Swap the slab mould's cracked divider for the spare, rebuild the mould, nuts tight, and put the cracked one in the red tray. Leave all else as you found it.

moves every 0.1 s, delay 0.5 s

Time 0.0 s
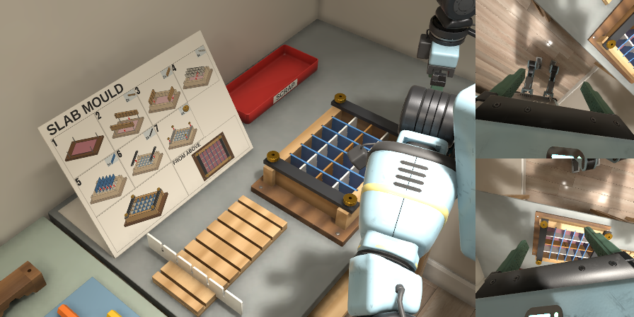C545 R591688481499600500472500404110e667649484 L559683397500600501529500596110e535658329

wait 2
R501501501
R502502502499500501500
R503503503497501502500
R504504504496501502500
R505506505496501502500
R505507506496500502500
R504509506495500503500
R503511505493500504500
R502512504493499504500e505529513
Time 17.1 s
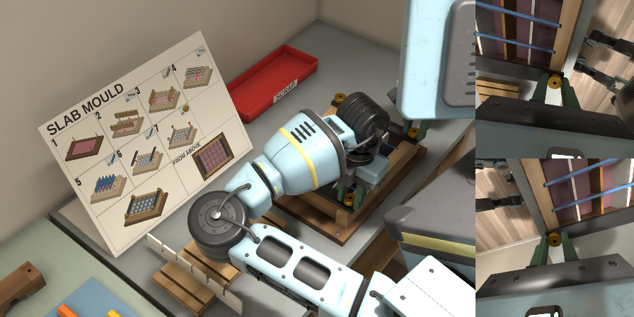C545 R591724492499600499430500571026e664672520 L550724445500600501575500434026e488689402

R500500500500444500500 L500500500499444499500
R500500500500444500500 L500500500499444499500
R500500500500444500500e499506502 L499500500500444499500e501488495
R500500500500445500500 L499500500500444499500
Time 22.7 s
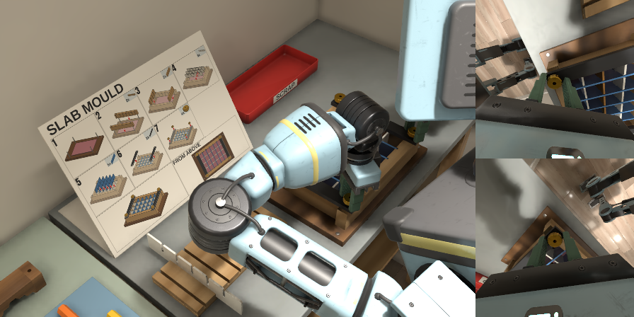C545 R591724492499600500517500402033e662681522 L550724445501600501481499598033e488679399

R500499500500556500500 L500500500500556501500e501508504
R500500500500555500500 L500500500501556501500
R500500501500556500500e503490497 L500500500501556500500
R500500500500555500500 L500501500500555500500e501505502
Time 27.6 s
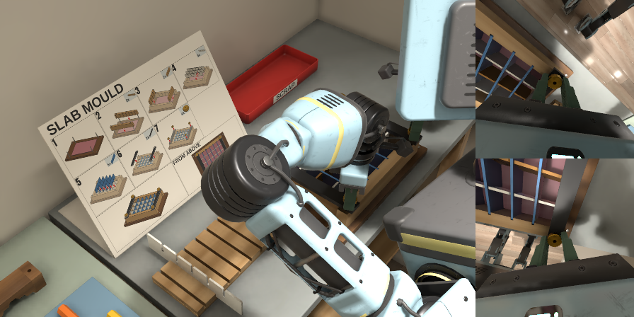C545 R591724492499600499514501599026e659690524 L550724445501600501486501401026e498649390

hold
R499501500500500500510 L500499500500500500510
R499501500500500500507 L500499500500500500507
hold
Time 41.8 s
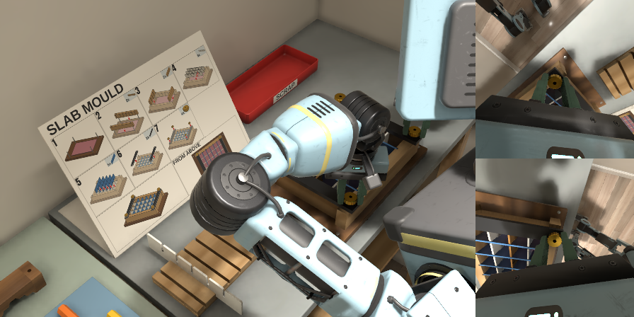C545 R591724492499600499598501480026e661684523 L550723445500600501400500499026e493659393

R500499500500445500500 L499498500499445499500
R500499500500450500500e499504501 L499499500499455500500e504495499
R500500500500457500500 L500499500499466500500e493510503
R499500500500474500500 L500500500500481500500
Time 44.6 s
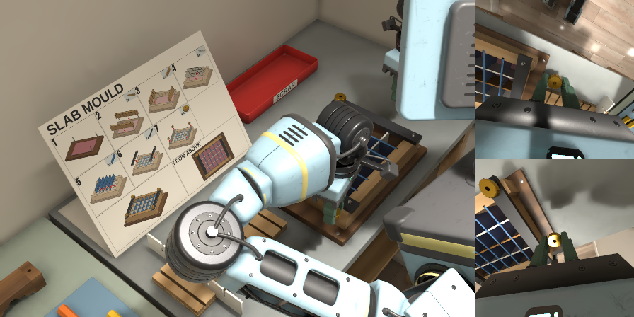C545 R587717517499600499583501555026e662684523 L539717430501600501444501417026e483667376

R500534500500529500500 L501526500500522500500
R500534499500528500500 L500525500500520500500
R500527500501523500500 L500519500501516500500
R500519500500517500500 L500513500501511500500
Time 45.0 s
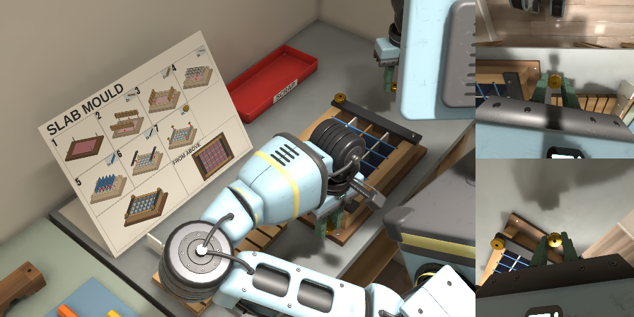C545 R586719526499600499599501514026e661683522 L536723427501600501420501441026e480673373

R500509500500509500500 L500506500500506500500
R500503500
hold
hold
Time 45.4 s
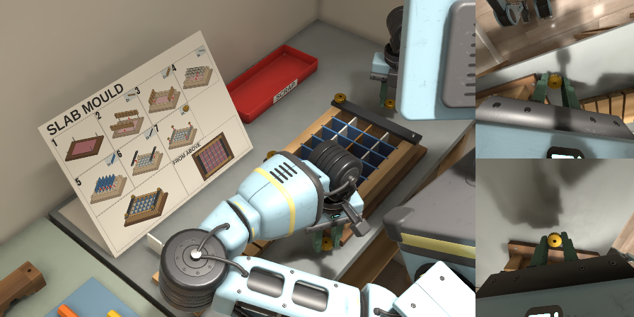C545 R586735528499600499593501464026e663689523 L537737427501600500403501475026e478681375

hold
R500504499 L500505500
R500508499 L501509501
R500509500 L501510501
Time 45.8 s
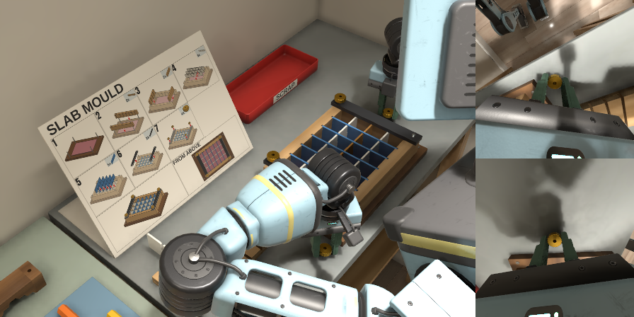C545 R586740528499600499587501450026e663691523 L537740427501600501401501485026e478684376

R500507500 L500507500
hold
hold
R500502500499500500516 L500502499500500500516
hold
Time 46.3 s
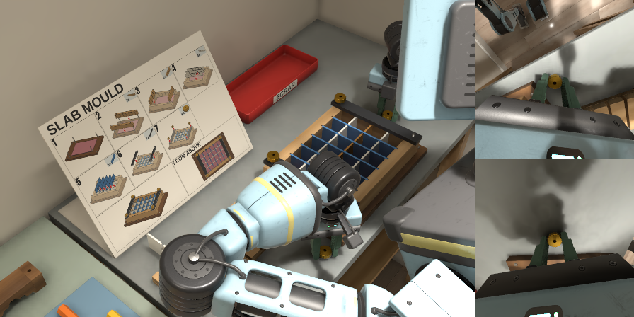C545 R585742527499600499587501450026e663692523 L537742427501600501401501485026e478685376

hold
hold
hold
L499501500
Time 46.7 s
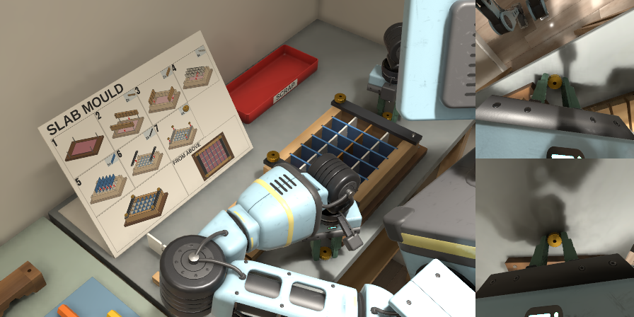C545 R585743528499600499587501450027e663693523 L537743428501600501401501485026e478686376

hold
R500498500 L499498500
R500495500 L499495500
R500489500 L499490500
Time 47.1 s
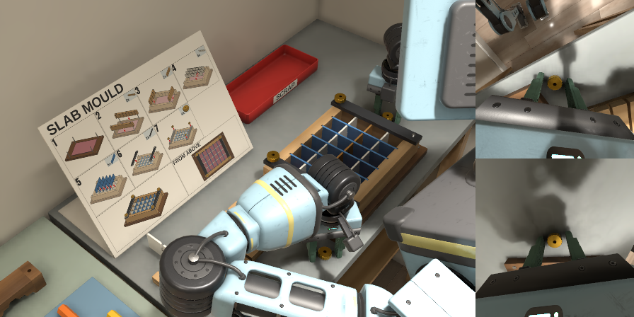C545 R585744528499600499587501450042e663693523 L537744427501600501401501485042e478686376

R500483500 L500484500e502487498
R500473500 L500475500
R500464500 L500466500
R500455500e496479497 L500458500
R499452500500503500500e494475497 L498454502500501500500
R491461499500513500500 L493460513500507500500
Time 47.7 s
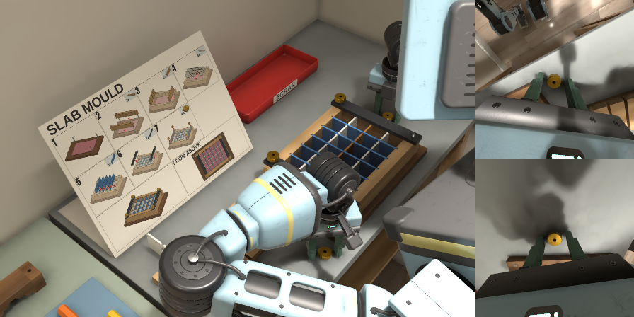C545 R585742527499600499587501450042e663692523 L537742427501600501401501485042e478685376

R481475497500524499500 L487471526500514500500
R475489497500532499500 L482485538499520500500
R473496497500534500500 L479495544500524500500
R473500497500535500500 L479501546500525500500
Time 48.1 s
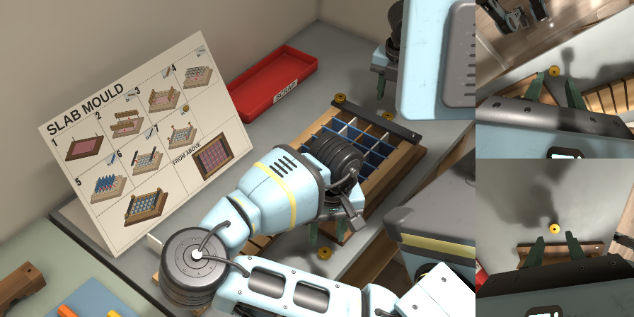C545 R586727528498600499587501450042e662686523 L537728427501600501401501485042e479677374

R473500496500535500500e474492496 L478501546501525501500e508505527
R473500496501535500500e475491495 L477501546501525501500e510503527
R473499496501535500500e474492494 L478501546501525501500
R473500496500535500500 L479501546501525500500
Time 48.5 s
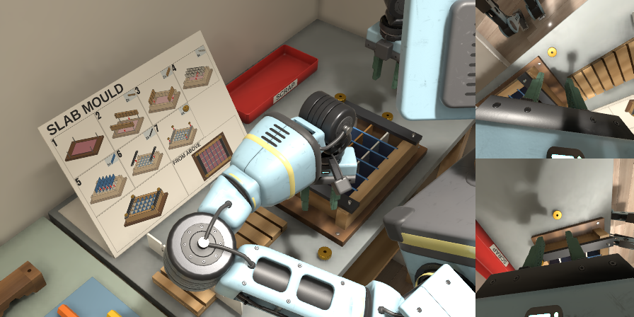C545 R579715527499600499567500426042e654679522 L532714437501600501400501504042e481673379

R474502496500534500500 L479503544501524500500
R480511497500527500500 L484513534501518501500
R486520498500518500500 L490523521501511501500
R493523499500510500500 L496524510501505501500
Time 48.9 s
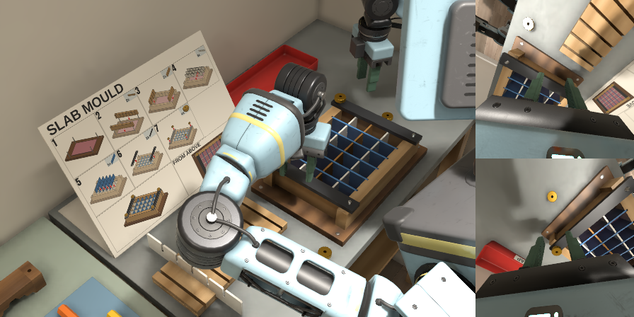C545 R567714525499600499521499402042e643677521 L523714457501600500408501540042e485675391

R497520499 L499520503
R500511500 L500511500
hold
R500500500
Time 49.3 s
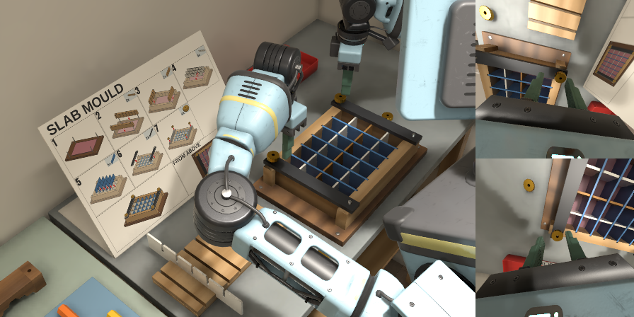C545 R556716523499600499473499404042e632676518 L515716474501600500427501568042e490678403

hold
hold
hold
hold
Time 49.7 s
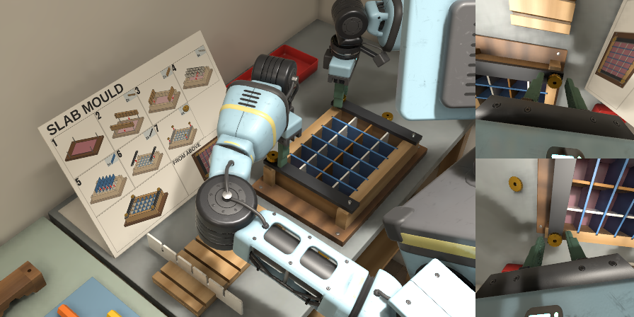C545 R554724523499600499465499406042e631680519 L514724477501600501430500571042e490683404

R500500500500500500460 L500500500500500500460
R499500500500500501460 L500500500500500500460
R499500500500500501460 L500500500500500500462
R500500500500500500472
hold
R500500500500496500500 L500500500500497500500
R500500500500478500500e500497499 L500500500500478500500
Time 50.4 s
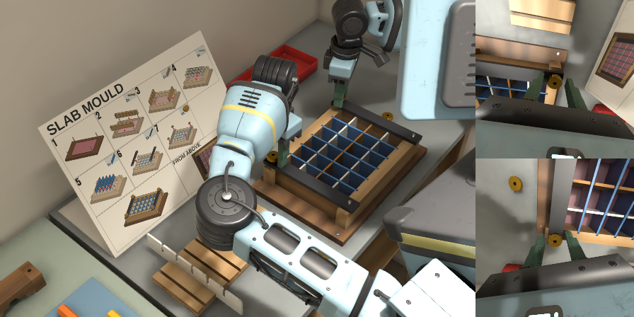C545 R554724523499600499465499406042e631680519 L514724477501600501430500571042e490683404

R500500500500458500500 L500500500500457500500e500495498
R500500500500447500500 L500500500500447499500
R500500500500445500500 L500500500500446499500
R500500500500444500500 L500500500500444499500
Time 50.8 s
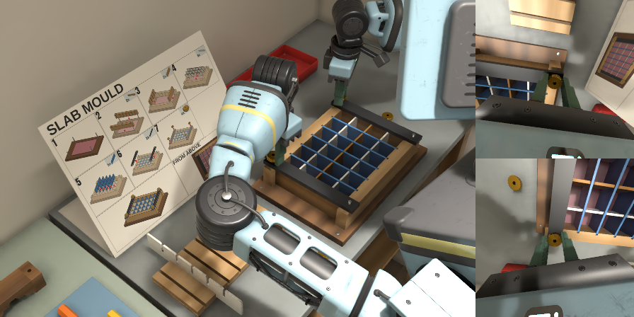C545 R554724523499600499465498406026e631680519 L514724477500600501430500571026e490683404

R500500500500444500500 L500500500499444499500
R500500500500444500500e500501500 L500500500499444499500
R500500500500444500500 L500500500500444499500e501493499
R500500500500444500500 L500500500500444499500
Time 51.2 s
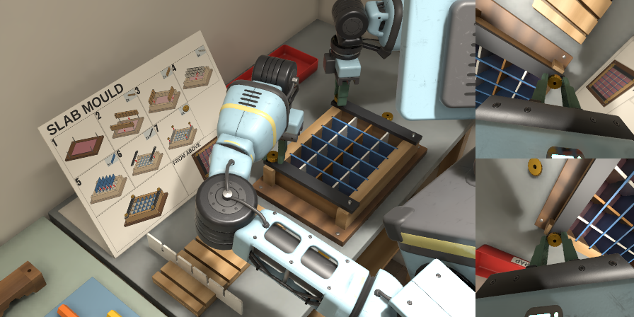C545 R554724523499600499506499400026e631679519 L514724477500600501407500536026e490681403

R500500500500445501500 L500500500500445499500
R500500500500445501500e500503501 L500500500500445499500
R500500500499444500500 L499500500500444499500
R500500500499444500500 L499500500500444500500
